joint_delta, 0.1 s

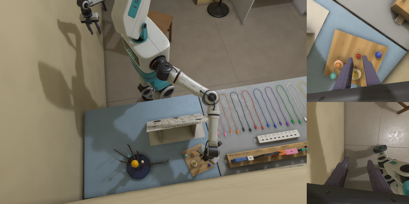R joints 85 110 -65 128 -76 105 -41, 240 -460 301, 0 0 -100, -87 49 0, 52. L joints 105 120 -119 65 -89 72 -36, 72 758 67, 0 -1 -100, -29 96 -1, 27. Torso joints 398. Base. Camera 393 752 1395, -18 -37 -91, -85 53 -5

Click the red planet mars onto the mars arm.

R500500500500500500501500 L497501500506496496506500 B500500500
